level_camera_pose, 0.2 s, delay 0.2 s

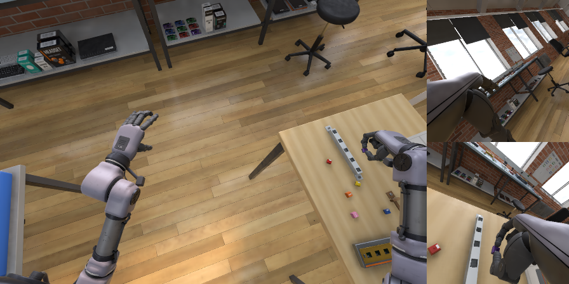R 539 622 213, 0 100 0, 10 0 99, 3, tips 15 31 108, 22 55 110, 5 45 62, -12 43 56, -28 40 51. L -212 575 260, 22 77 59, -20 63 -75, 96, tips 15 12 123, 26 -105 124, 5 -106 125, -16 -106 122, -40 -102 103. Base. Camera 683, 0 93 36, 100 0 0
R635656303500600500510500599003t500500500i500500500m500500500r500500500l500500500 L447644315522577559480563425096t500500500i500500500m500500500r500500500l500500500 B500500500

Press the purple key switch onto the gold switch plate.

R635656303500600500510500599000t501510496i499491495 B468489500
